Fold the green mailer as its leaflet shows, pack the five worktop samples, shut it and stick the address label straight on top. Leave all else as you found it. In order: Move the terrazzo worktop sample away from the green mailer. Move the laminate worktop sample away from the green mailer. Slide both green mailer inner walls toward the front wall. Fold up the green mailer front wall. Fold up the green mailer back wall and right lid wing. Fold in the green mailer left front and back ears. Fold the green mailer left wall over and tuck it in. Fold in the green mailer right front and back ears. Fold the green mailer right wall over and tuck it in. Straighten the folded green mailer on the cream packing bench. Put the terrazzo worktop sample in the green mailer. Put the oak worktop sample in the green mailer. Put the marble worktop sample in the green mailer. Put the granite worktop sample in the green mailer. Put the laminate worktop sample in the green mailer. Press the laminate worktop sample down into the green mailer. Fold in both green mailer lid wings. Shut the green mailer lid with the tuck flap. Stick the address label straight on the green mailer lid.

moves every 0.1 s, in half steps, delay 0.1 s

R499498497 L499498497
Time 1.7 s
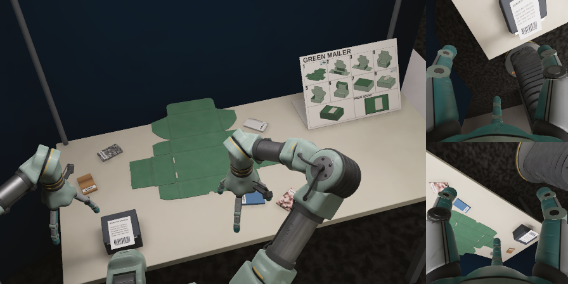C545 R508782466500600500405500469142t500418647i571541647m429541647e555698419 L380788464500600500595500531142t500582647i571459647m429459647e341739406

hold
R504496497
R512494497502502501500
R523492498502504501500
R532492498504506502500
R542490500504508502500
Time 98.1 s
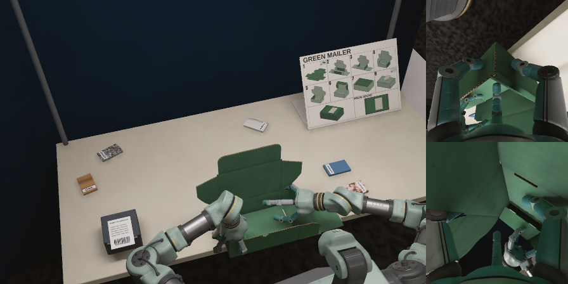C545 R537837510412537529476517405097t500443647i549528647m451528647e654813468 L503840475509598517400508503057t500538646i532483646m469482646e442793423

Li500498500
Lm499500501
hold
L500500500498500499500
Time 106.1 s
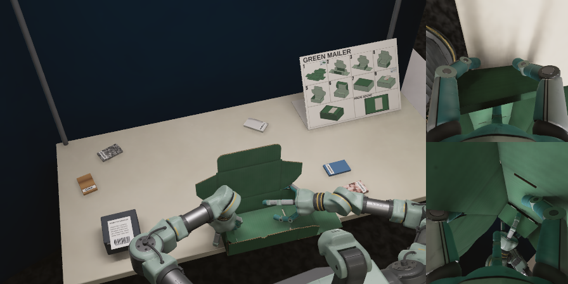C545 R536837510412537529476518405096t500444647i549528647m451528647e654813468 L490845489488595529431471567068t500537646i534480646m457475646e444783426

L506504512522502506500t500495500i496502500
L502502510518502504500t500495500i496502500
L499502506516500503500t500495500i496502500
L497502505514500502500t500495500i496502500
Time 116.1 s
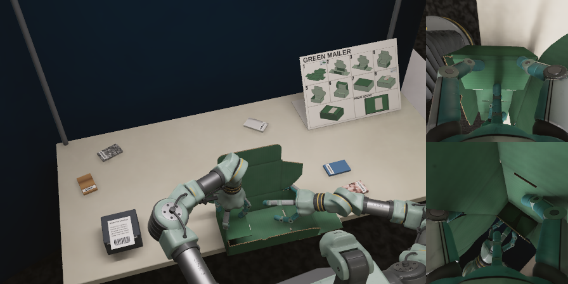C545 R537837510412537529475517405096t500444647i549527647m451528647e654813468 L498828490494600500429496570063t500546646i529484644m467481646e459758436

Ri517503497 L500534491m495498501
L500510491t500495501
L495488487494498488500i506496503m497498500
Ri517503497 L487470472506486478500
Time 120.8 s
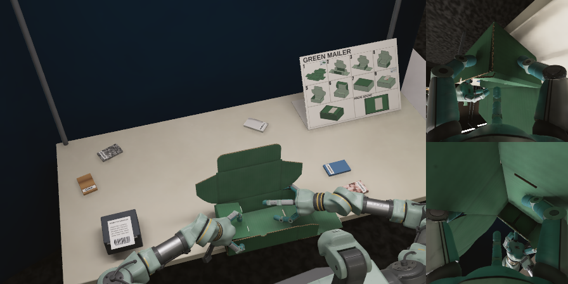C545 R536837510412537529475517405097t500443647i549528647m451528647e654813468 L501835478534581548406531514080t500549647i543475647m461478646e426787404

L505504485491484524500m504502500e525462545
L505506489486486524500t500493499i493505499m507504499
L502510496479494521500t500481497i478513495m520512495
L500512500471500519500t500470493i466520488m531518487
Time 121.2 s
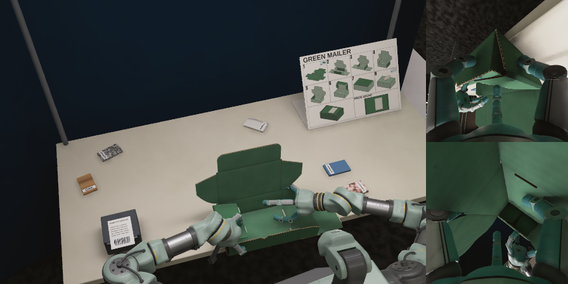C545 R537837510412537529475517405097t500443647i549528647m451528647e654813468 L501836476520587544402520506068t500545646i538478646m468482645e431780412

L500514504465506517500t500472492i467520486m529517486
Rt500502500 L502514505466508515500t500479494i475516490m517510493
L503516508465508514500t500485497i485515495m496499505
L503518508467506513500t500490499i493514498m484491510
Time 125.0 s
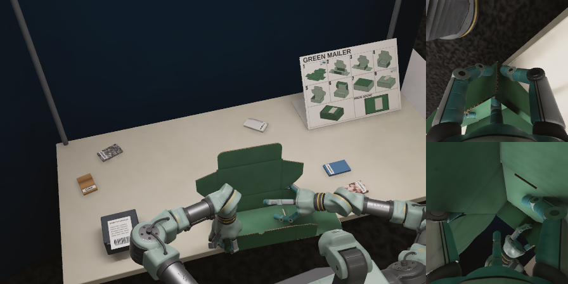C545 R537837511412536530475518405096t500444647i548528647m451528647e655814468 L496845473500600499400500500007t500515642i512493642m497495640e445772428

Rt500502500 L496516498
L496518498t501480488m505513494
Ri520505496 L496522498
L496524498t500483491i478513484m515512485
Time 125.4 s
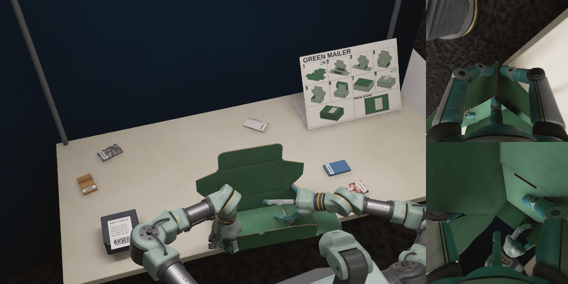C545 R537837510412536530475519405096t500444647i549528646m451528647e654813468 L496845473500600499400500500007t500515642i512493642m497495640e445772428

hold
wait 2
L496514500
R499508497t500501500 L496508500
R507494499i520506496 L496502500
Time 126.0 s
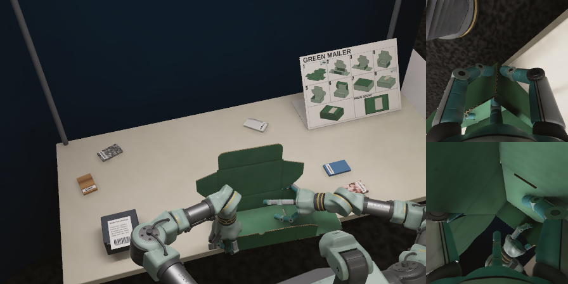C545 R537837510412536530475519405096t500444647i549528647m451528647e654813468 L496846473499600499400499500007t500514642i512493641m498495639e445772428

R521478503 L497496501
R544468510
R567466516 L498496499
R582468519i509502499e558432481
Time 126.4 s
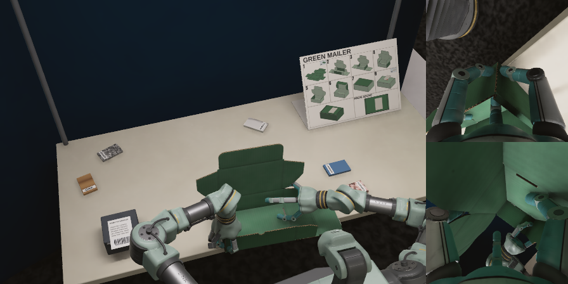C545 R541834512412537530476519405105t500445647i562532644m451528647e660807467 L495845474499600499400499500007t500514642i512493641m498495639e445772428

R587468517501500498500t500499500i492498502e558430476
R582464508490498493500i484496503
R571462496482496487500t500498500i483496503
R544470487483496490500t500499500
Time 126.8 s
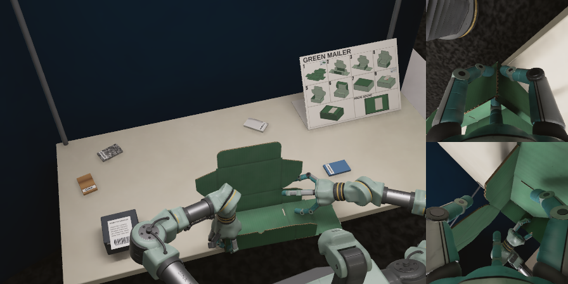C545 R556829515413540529476517404102t500444647i557531646m451528647e669796463 L496845474499600499400499500007t500515642i511493641m498495640e445772428

Ri495498501
R503494493
Ri499499500 L499498497
hold
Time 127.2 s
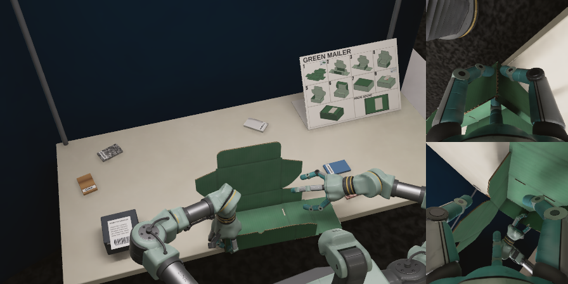C545 R560826513414545525478512403097t500444647i550529647m451528647e671793462 L496845474499600499400499500007t500515642i511493641m498495640e445772428

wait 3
L497498496
hold
hold
L497498496t500485492i482512488m513511489
Lt500490496i488508494m507508494
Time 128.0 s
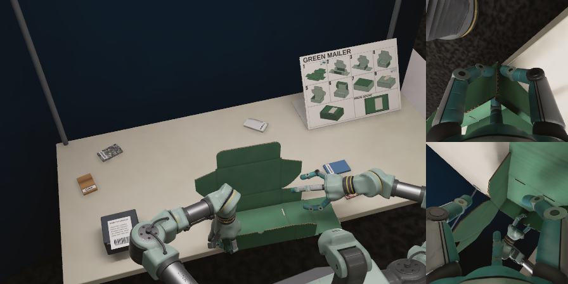C545 R560826513414545525478512403097t500444647i549528647m451528647e671794462 L495845473499600499400499500007t500515643i511493642m497495640e445772427

Li488509493
hold
R498488486490498493500t500504500i496498500m504498500 Lt500487493i484510490m511509491
R498474466471494482500 Lt500486492i483511489m512510489
R478462452457492473500t500504500i496498500 Li484511489
R446458450453492469500i496498500m504498500 Lt500487493i485510490m511509490
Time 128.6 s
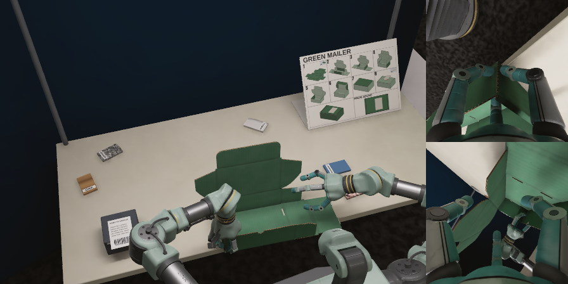C545 R560824510416551519481504402091t500447647i546527647m454527647e669790464 L495845473499600499400499500007t500515643i511493642m497495640e445772427

R410462457458492471500t500502500i496498500m504498500 Lt500488493i486510491m510509491
R384466469466492477500t500503500i496498500m504498500 Lt500491495i489508493m508507493
R371472474472494480500t500504500i496497500m504497500 Lt500493497i492506496m504505496
R366474479475496484500t500505500i496497500m504497500e358470575 Lt500491495i490508494m507507494
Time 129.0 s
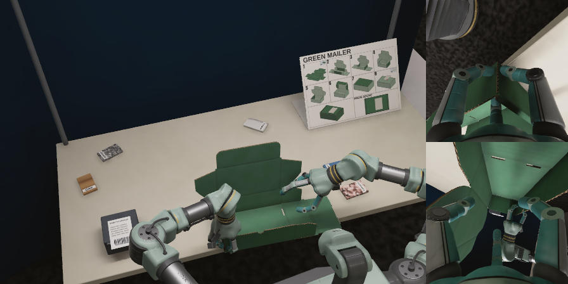C545 R543819503426567499485481403082t500450647i542524647m458524647e651786478 L495845473499600499400499500007t500515643i511493642m497495640e445772427

R366476479478496485500t500505500i496497500m504497500 Lt500488494i486510492m510508492
R371482479484496488500t500505500i496498500m504498500 Lt500487493i485510490m511509491
R376488481488498492500t500505500i495498500m505498500
R382496482t500505500i495498500m505497500
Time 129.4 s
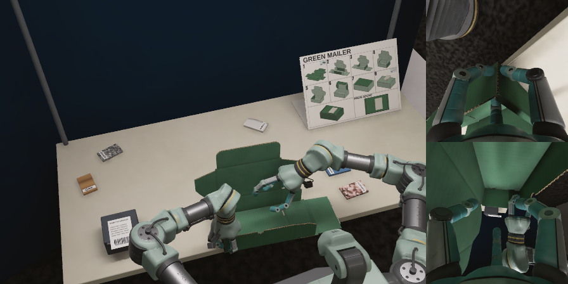C545 R520816500431572489485471405070t500456647i537521647m463521647e628781487 L495845473499600499400499500007t500515643i511493642m497495640e445772427

R389504483496500498500t500505500i495497500m505497500 Li486510491
R391508484t500505500i496497500m505497500
R399508483t500505500i495497500m505497500
R412508485t500505500i495497500m505497500
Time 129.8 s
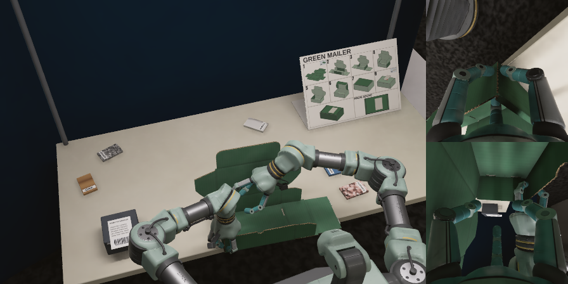C545 R503817498432572487485470406060t500462647i533519647m468519647e610782490 L495845473499600499400499500007t500515643i511493642m497495640e445772427

R436504490t500505500i495497500m505497500
R463502494t500505500i495497500m505497500
Rt500505500i495497500m505497500
Rt500505500i495497500m505497500
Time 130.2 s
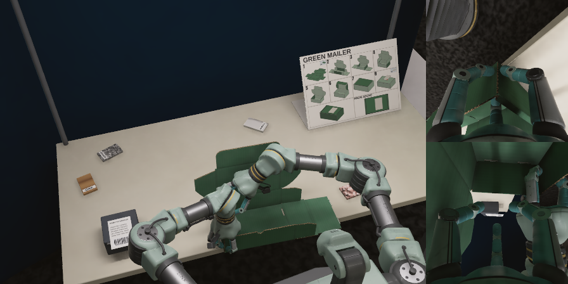C545 R493818496432572488485470406047t500468647i527516647m474515647e602782489 L495845473500600499400500500007t500515643i511493642m497495640e445772427

Rt500505500i495497500m505497500
Rt500505500i495497500m505497500
Rt500505500i495497500m505497500
Rt500505500i495497500m505497500
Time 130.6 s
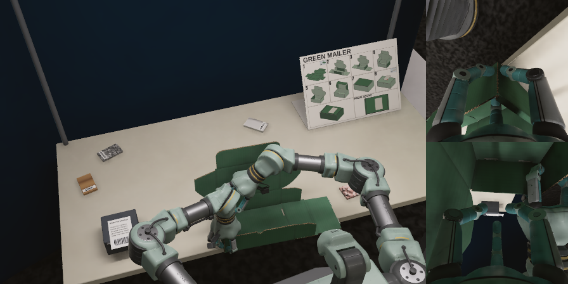C545 R493818496432572488485470406032t500475647i521512647m480512647e602782489 L495845473500600499400499500007t500515643i511493642m497495640e445772427

Rt500505500i495497500m505497500
R503496499t500505500i495497500m506497500
Rt500505500i495497500m506497500
Rt500505500i495497500m506497500
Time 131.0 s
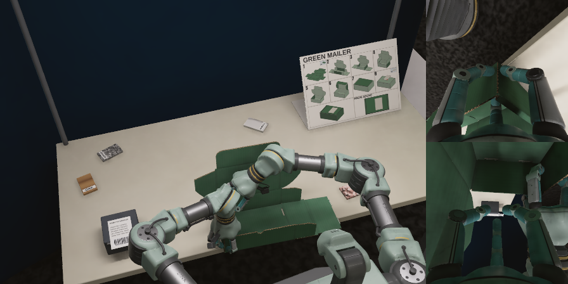C545 R493818496432572488485470406019t500481647i515509647m486508647e602782489 L495845473500600499400500500007t500515643i511493642m497495640e445772427

Rt500505500i495497500m506497499
Rt500505500i495497499m506496499
Rt500505500i495497500m505497500
Rt500505500i495497500m504497500
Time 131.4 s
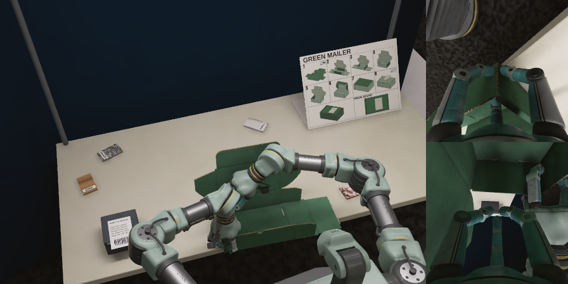C545 R493818496432572488485470406007t500486647i510506647m492505647e602782489 L495845473500600499400499500007t500515643i511493642m497495640e445772427

Rt500505500i495497500m504497500
R501500498t500505500i495497500
R495512496505500498500t500505500i496498499m503499499
R489526495508500497500t500504498i494497497m506497497
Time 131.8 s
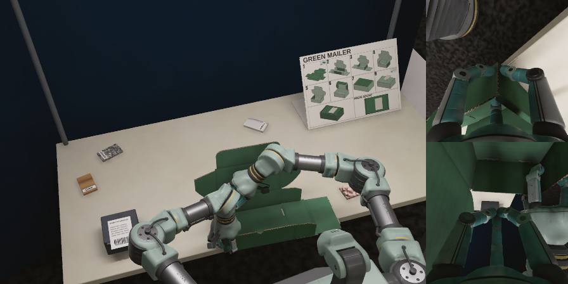C545 R493818496432572488485470406000t500491647i507504648m494503648e602782489 L495845473499600499400499500007t500515643i511493642m497495640e445772427

R484536492508500497500t500512493i483491489m517491489
R483536494506500496500t500521486i472484478m527484478
R489526495505502498500t500527481i466480468m534481468
Ri466481468m534481468
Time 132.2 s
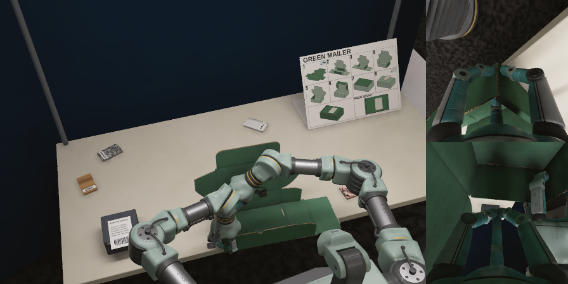C545 R490825496433574491484475405000t500493646i505502647m495502647e599784489 L495845473500600499400500500007t500515643i511493642m497495640e445772427

hold
R501498498
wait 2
R503506499
R504516500
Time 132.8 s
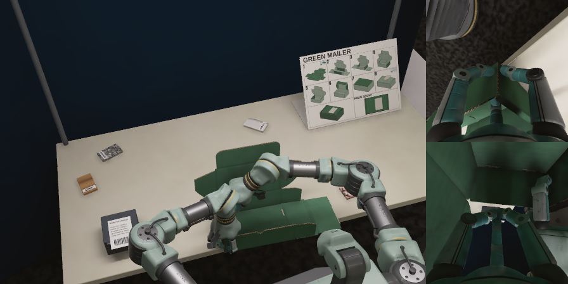C545 R490825496433574492483475405000t500494646i505502647m495502647e599784489 L495845473500600499400500500007t500515643i511493642m497495640e445772427

R504520500
R502516501
R503512499
R501516498 Lt499493496i493505496m505504496
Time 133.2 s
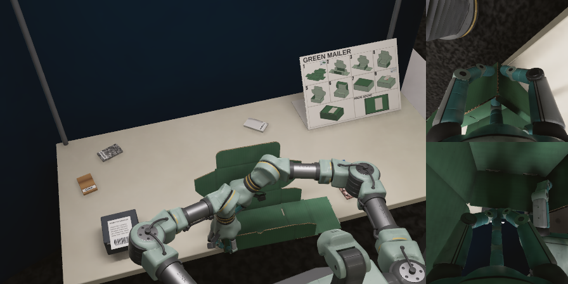C545 R490828496433574493484476404000t500494646i504503647m495502647e599786489 L495845473499600499400499500006t500515643i511493642m497495640e445772427

R501520498 Lt499492496m506504496
R501522498499500497500 Lt499490495i490507494m508506494
R501526498 Lt499487493i487509492m511507491
R501528498 Lt499486492i485509490m513508489
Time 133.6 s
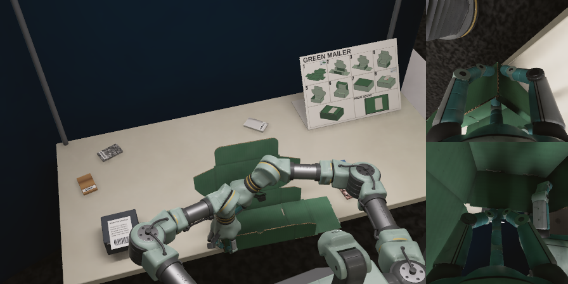C545 R490828496433573493484476404000t500494646i504503646m494502647e599787489 L495845473499600499400499500007t500515643i511493642m496495640e445772427

Lt499486493i486509491m513508490
R501528498 Lt499487492
Lt499487493
Lt499487493
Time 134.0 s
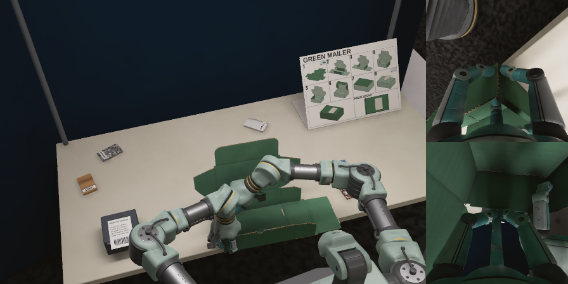C545 R490828496432573493484476404000t500494645i503504646m494502647e599787489 L495845473499600499400499500006t500515643i511493642m496495640e445772427

Lt499487493
Lt499486493
R501524498 Lt499487493
R501518498 Lt499487493
R499510497 Lt499487493
R499504497 Lt499487493
R499500497 Lt499487493
R501500498 Lt499487493i487509492
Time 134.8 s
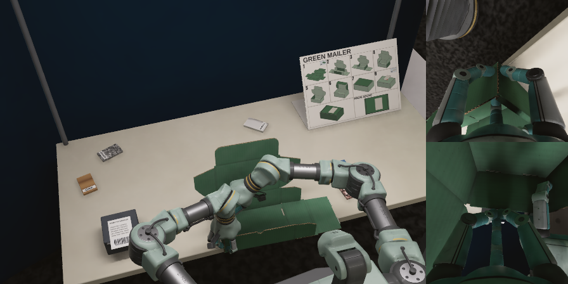C545 R490828496433574492484475405000t500494645i504503647m494502647e599786489 L495845473499600499400499500006t500515643i511493642m497495640e445772427

Lt498487493
Lt498487493
Lt498490494i490507494m510507492
Lt498493497i495504497m506504496
Lt499495498i496503499m503503498
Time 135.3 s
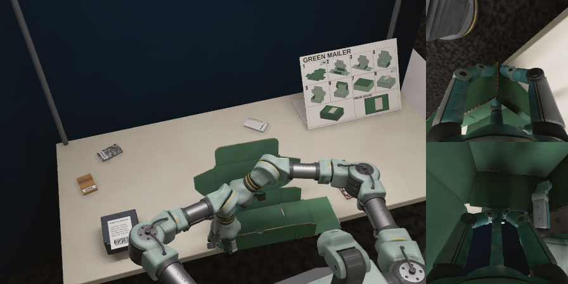C545 R490828496434574492484475405000t500494645i504503647m494502647e599786489 L495845473500600499400500500008t500516643i512493643m496494641e445772427

Lt499497498i498502499m501501499
Lt499497498i498502499m502502498
Lt499497499
Lt499500501i501500501m499500501
Li502499501m498500501
Lt499500500
Lt499499499i499500499m499501500
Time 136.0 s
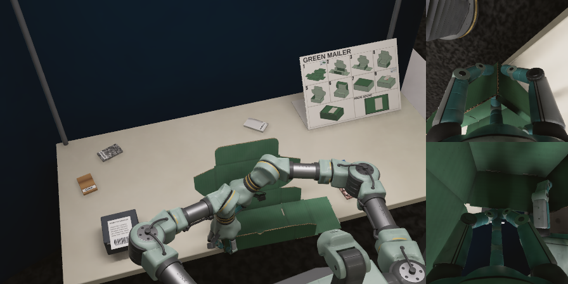C545 R490828496433574492484475405000t500494645i504503647m494502647e599786489 L495845473500600499400500500011t500517644i514492644m495494641e445772427

Lt499501500i500499500m498500501
Lt499498500i497500500m501501501
Lt499498500
Lt499498500m502502500
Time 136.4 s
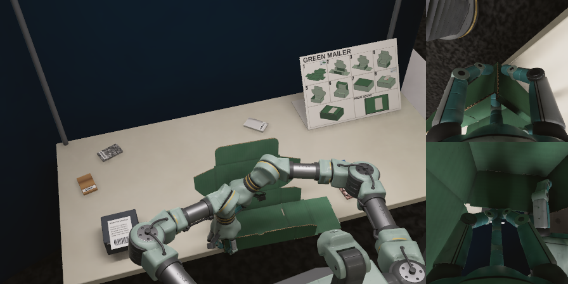C545 R490828496433574492484475405000t500494645i504503647m494502647e599786489 L495845473500600499400500500011t500516644i514492644m495493643e445772427

Lt499498500i496501499m502503499
R501504498 Lt499496499i494502498m504503497
R501508498 Lm504503497
R501512498 Lt499495498i493503497m505503497
R501516498 Lt499496499i494502498
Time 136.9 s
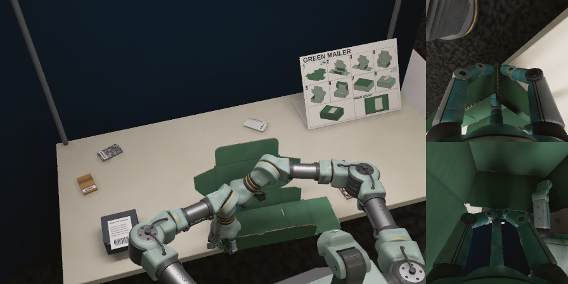C545 R490828496433574492484475405000t500494645i504503647m494502647e599786489 L495845473499600499400499500010t500516644i513492644m496494642e445772427

R501520498 Lt499497499m503503499
R501524498 Lt499497499i495501498m502502499
R501528498 Lt499498499i496500499m499501500
R501532498 Lt500499500i498499500m497500501
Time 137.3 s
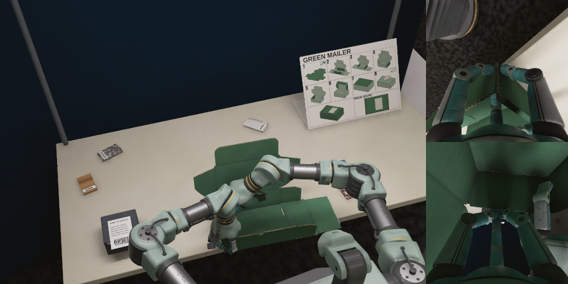C545 R490828496433573493484476404000t500494645i503504646m494502647e599787489 L495845473499600499400499500009t500516645i513492644m496494642e445772427

R501534498 Lt500501500i499499500m496499502
Li500499500m498500501
Lm498501501
Lt500499500i500499500m497502501
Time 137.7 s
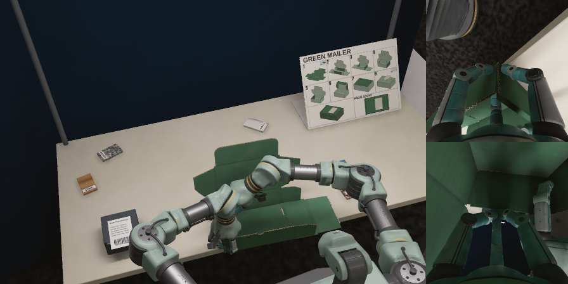C545 R490828496432573493484476404000t500495645i503504646m494503647e599787489 L495845473499600499400499500013t500517645i514492645m493493644e445772427

hold
Lt500498500i498500500m499501501
hold
hold
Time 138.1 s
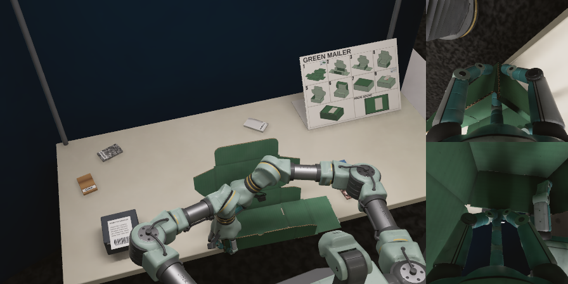C545 R490828497432573493484476404000t500495645i503504646m494503647e599787489 L495845473499600499400499500013t500517646i514491645m491494645e445772427

Lm499500500
Lm499500501
Lt500499500i499500500m498499501
hold
Lt500500501i501500500m499500500
Lm499500500
Lt500501500
Lt500499499
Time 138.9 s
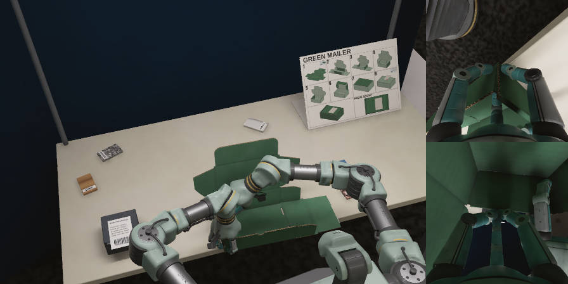C545 R490828497432573493484476404000t500495645i503504646m494503647e599787489 L495845473499600499400499500016t500517647i515491646m489493646e445772427

Lt500499500i500500501
Lm498500501
Lm500500501
Lt500501500i501500500m495498501
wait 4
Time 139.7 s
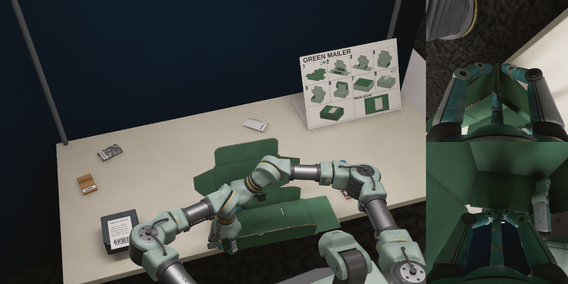C545 R490828497432573493484476404000t500495645i503504646m494503647e599787489 L495845473499600499400499500020t500518647i516491646m484491647e445772427

L500500500
L499500502
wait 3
R502534496
R502538496
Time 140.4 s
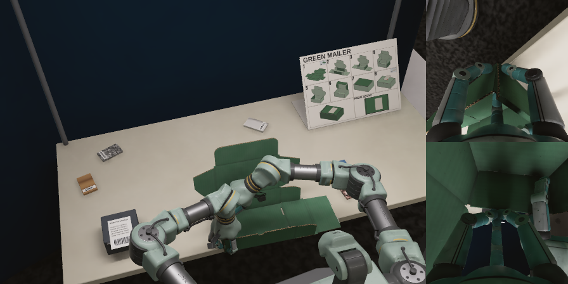C545 R490828497432573493484476404000t500495645i503504646m494503647e599787489 L495845473499600499400499500020t500518647i516491646m484491647e445772428

R502542496
R503544495
hold
R503544495
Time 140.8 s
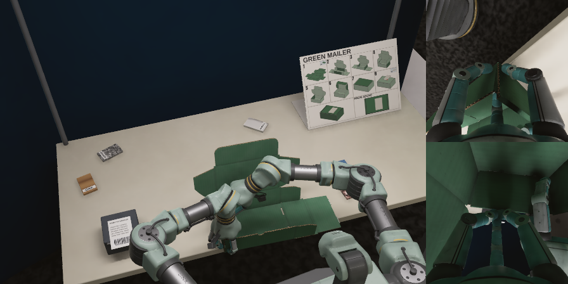C545 R490828497431572493484476404000t500495645i503505646m494503648e600788489 L495845473499600499400499500020t500518647i516491646m484491647e445772428

L500500500
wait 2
R503532495
R503522495
R501510494
R501498494
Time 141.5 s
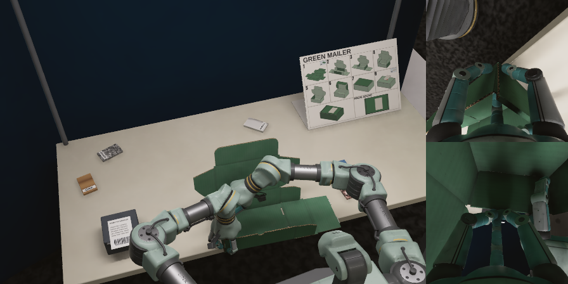C545 R490828497432573493484476404000t500495645i503504646m494503648e600787489 L495845474500600499400500500020t500518647i516491646m484491647e445772428

R501486494
R501476494
R500476496
hold
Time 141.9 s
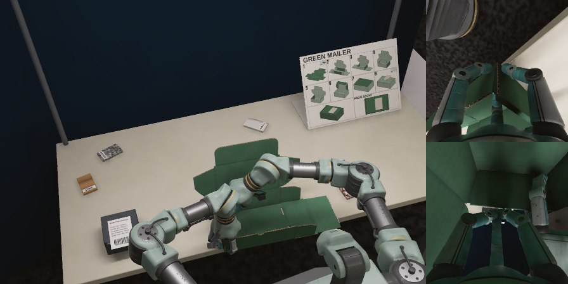C545 R490826496434574492483475405000t500494645i504503647m494503647e599785489 L495845474500600499400500500020t500518647i516491646m484491647e445772427

hold
hold
hold
R519478498
R543460498
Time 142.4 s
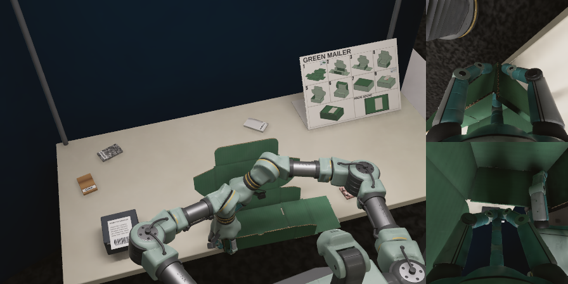C545 R491825496434575492483475405000t500494645i504503647m494503647e599784489 L495845474500600499400500500020t500518647i516491646m484491647e445772427

R581454503501500503500
R611466508500500504500
R635480513497502505500
R639490515
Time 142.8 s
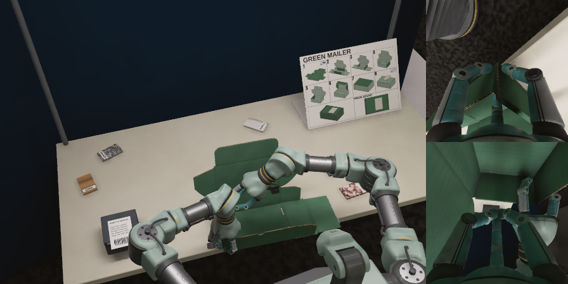C545 R510818498432573493483475405000t500494645i504503647m494503647e616782489 L495845474500600499400500500020t500518647i516491646m484491647e445772427

R600496510498502504500
R551498504
hold
hold
